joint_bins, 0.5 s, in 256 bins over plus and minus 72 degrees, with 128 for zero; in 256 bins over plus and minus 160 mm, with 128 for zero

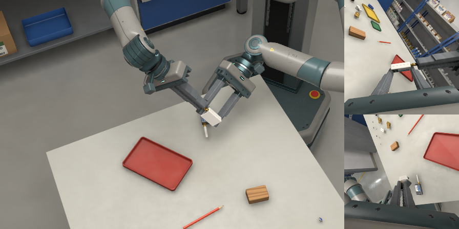R joints 96 18 -90 68 -52 74 35, 680 51 174, -20 59 -79, 14 -78 -61, 7. L joints 81 35 -98 130 6 -83 -29, 670 71 109, 91 -19 -36, 19 -59 79, 59. Torso joints 633. Camera 1547 571 1524, -48 -34 -81, -50 86 -7

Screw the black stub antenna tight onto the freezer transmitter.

137 127 110 129 144 119 227 0 128 128 128 128 128 128 128 98 128
